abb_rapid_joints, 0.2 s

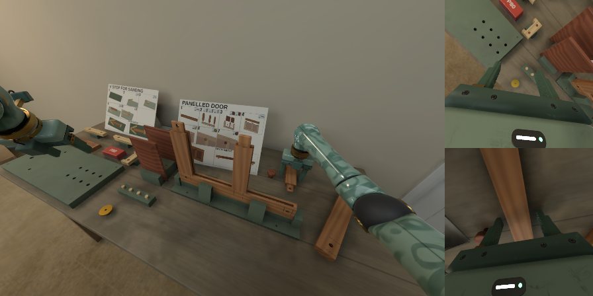R joints 69 22 -36 53 86 -125 79, 632 -300 17, 0 0 -100, -38 -92 0, 70. L joints 78 76 -47 110 107 -109 76, 523 440 238, 49 10 -86, 20 -98 0, 72. Torso joints 279. Base. Head 0 36. Camera 178 0 499, 81 0 -59, 0 -100 0
T_ROB_R: MoveAbsJ [69.0,21.8,-35.6,52.9,85.7,-125.3,78.6], vmax, fine, tool0;
T_ROB_R: g_MoveTo 70.0;
T_ROB_L: MoveAbsJ [77.9,75.8,-47.1,110.1,106.5,-108.6,75.5], vmax, fine, tool0;
T_ROB_L: g_MoveTo 71.7;
Set_torso [278.5];
Set_base [0.0,0.0,0.0];
Set_head [0.0,36.0];

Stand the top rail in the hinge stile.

T_ROB_R: MoveAbsJ [69.2,21.5,-35.7,52.2,85.3,-124.9,78.2], vmax, fine, tool0;
T_ROB_R: g_MoveTo 30.0;
Set_base [0.0,-0.1,0.0];
